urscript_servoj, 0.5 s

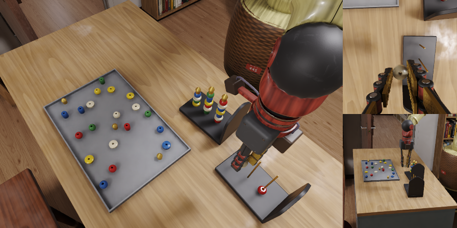R joints -10 25 25 77 -1 53 -63, 676 113 206, 0 -1 -100, -96 29 -1, 25. Torso joints 293. Base. Camera 920 93 668, -46 -31 -83, -55 84 0
servoj([-0.1756, 0.4329, 0.4380, 1.3360, -0.0111, 0.9282, -1.0940])
rq_move(208)
set_torso([0.293])
set_base([0.000, 0.000, 0.0000])

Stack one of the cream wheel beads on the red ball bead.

servoj([-0.3056, 0.3832, 0.4361, 1.3716, 0.0024, 0.9502, -0.9279])
rq_move(213)
